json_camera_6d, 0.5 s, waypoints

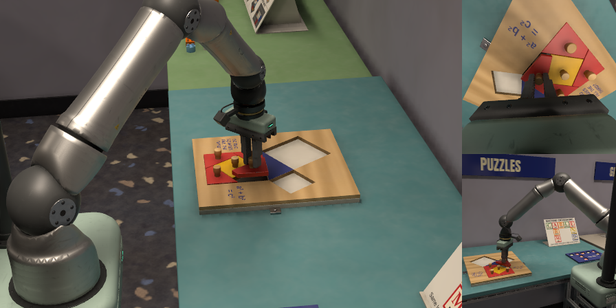R 49 14 1757, 6 86 51, -77 -28 57, 16. Base. Camera 913, -3 -87 -48
{"arm": {"position": [0.049, 0.014, 1.757], "rotation": [-0.630, 0.428, -0.648, -0.774, -0.282, 0.567], "gripper": 0.016}, "base": [0.000, 0.000, 0.000]}

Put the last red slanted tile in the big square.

{"arm": {"position": [0.049, 0.024, 1.763], "rotation": [-0.630, 0.428, -0.648, -0.774, -0.281, 0.567], "gripper": 0.000}, "base": [0.000, 0.000, 0.000]}
